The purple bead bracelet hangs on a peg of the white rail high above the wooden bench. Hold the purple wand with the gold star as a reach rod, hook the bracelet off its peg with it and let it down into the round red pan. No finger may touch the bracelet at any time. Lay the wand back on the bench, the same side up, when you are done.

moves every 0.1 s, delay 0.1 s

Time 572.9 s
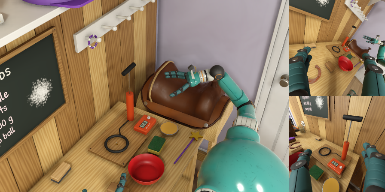C539 R533749580404526493490490599126t500425646i512574647m488574647e636791585 L467748431484522596590462523126t500575645i512426647m488426647e511796350

hold
R500497500 L500497500
R501489500e505487500 L501489500e498493502
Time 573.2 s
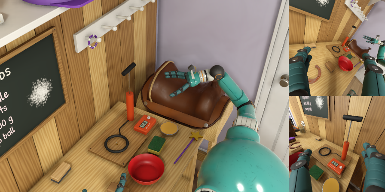C539 R533748580404526493490490599126t500425646i512574647m488574647e636791585 L467748431484522596590462523126t500575645i512426647m488426647e511796350

R501480499500500501500e508477499 L501481499501500501500e498486504
R501474499501500501500e507471499 L501475499e498479503
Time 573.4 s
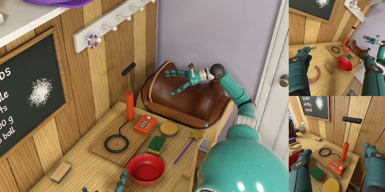C539 R533745580404526493490490599126t500425646i512574647m488574647e637789586 L467744431484521596590463523126t500575645i512426647m488426647e510795350

R501474499e505470500 L501474499e497477502
R501475500e505472500 L501475500e498477501
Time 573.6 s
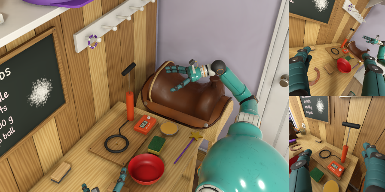C539 R533740580404525493490489599126t500425646i512574647m488574647e638782586 L467740431484521597590463523126t500575645i512426647m488426647e510790351

R500480500e504477498 L500480500e501480501
R500481500e505478497 L500481500e503480501
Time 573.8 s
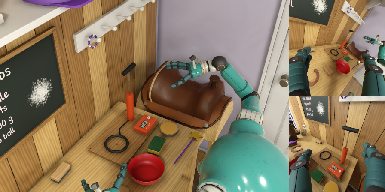C539 R534733580404525493490489599126t500425646i512574647m488574647e639775586 L467733431484521596590463523126t500575645i512426647m488426647e509785351

R500480500e506475496 L499481500e504479501
R499487501e508478495 L499486500e506481501
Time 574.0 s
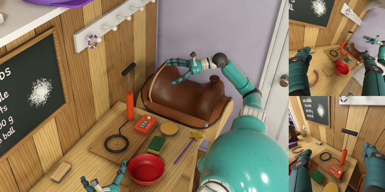C539 R534729580403525493490489599126t500425646i512574647m488574647e640770585 L467729431484521597590463523126t500575645i512426647m488426647e509781351

R498496502499500499500e507485495 L498495501499500499500e507488500
R498504502 L498503501
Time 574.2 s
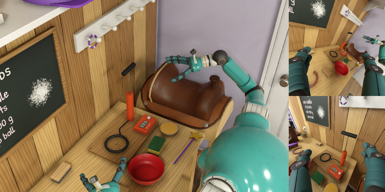C539 R533726580404525493490489599126t500425646i512574647m488574647e642765584 L467726431484521597590463523126t500575645i512426647m488426647e511776351

hold
L500500500
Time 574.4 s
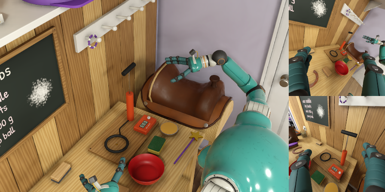C539 R533728580404526493490490599126t500425646i512574647m488574647e643764583 L467727431484522596590462523126t500575645i512426647m488426647e512775351

hold
hold
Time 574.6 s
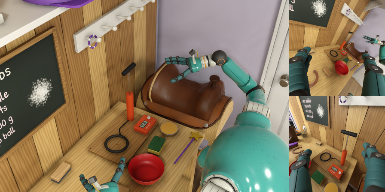C539 R533728580404526493490490599126t500425646i512574647m488574647e643764583 L467727431484522596590462523126t500575645i512426647m488426647e512776351

hold
hold
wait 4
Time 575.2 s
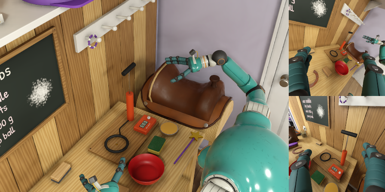C539 R533727580404526493490490599126t500425646i512574647m488574647e642764583 L467727431484522596590462523126t500575645i512426647m488426647e512775351

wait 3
R500499500512497501500t500508500i500492500m500492500
R500500500525493502500t500512500i500488500m500488500
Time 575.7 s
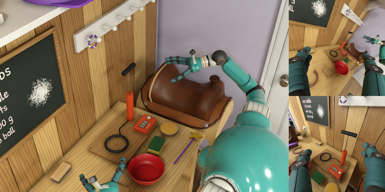C539 R533727580404526493489487599126t500425646i512573647m488573647e642764583 L467727431484522596590462523126t500575645i512426647m488426647e512775351

R500500500537490503500t500511500i500489500m500489500
R500500500545488504500t500509499i500490499m500490499
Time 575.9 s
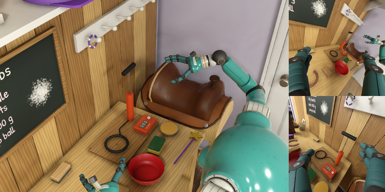C539 R533727580404526492483465592113t500434646i512564647m488564647e642764583 L467727431484522596590462523126t500575645i512426647m488426647e512775351

R500499499550487504500t500507500i500489500m500489500
R500500500551487504500t500506500i500489500m500489500
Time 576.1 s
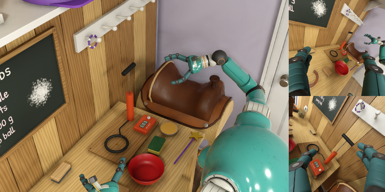C539 R533727580404526493477435572102t500439646i512558647m488558647e642764583 L467727431484522596590462523126t500575645i512426647m488426647e512775351

R500500500551486505500t500506500i500488500m500488500
R500500500550486505500t500507500i500489497m500489497
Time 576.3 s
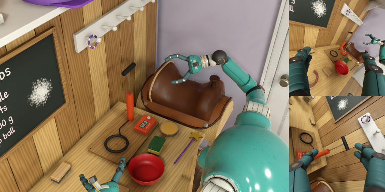C539 R533727580404526493473412539092t500443646i512552647m488552647e642764583 L467727431484522596590462523126t500575645i512426647m488426647e512775351

R500500500550487504500t500507500i500489493m500489493
R500500500551487504500t500508499i500487486m500487486
